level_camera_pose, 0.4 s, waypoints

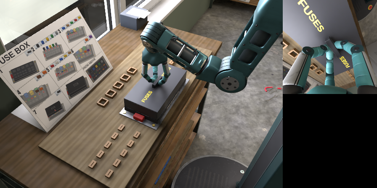R 48 659 731, 5 100 -6, -5 -5 -100, 6, tips 0 -6 151, 18 11 153, -6 4 148. Base. Camera 756, -1 71 70, 100 1 0
R512665433505600494495495400006t500500500i500500500m500500500 B500500500

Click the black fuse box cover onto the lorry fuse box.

R512668433506600494496494400013t500521486i468481477m519489484
